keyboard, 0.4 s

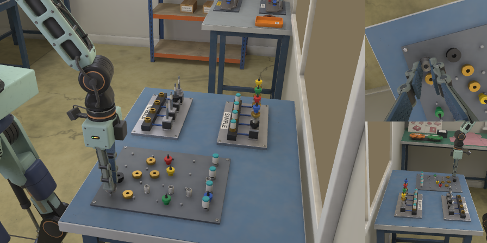R -176 629 781, 1 100 0, 19 0 98, 17. Base. Camera 673, 0 51 86, 100 0 0

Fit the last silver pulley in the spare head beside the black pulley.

> d26 r44 w67 x7
